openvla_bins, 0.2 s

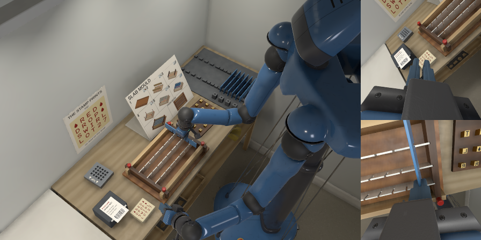R 23 89 1786, -1 50 87, 60 -69 41, 3. L -69 359 1405, -48 -18 86, 82 25 52, 10. Base. Camera 1580, 2 -62 -79

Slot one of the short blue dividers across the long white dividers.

127 130 129 129 128 126 1 128 128 128 128 128 128 27 128 128 128
